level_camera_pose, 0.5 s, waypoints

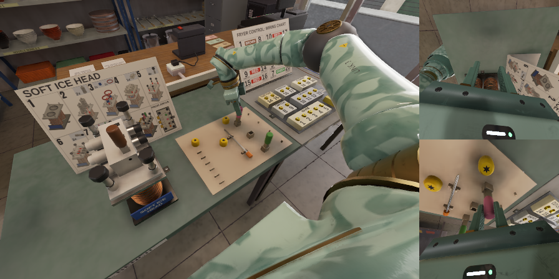R 123 432 525, 36 93 -7, 19 0 98, 21. L -478 247 154, 1 100 0, -30 1 95, 41. Base. Camera 518, 0 76 65, 100 0 0
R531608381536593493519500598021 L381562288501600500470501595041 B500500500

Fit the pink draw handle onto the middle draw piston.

R519591372536593493519500598000
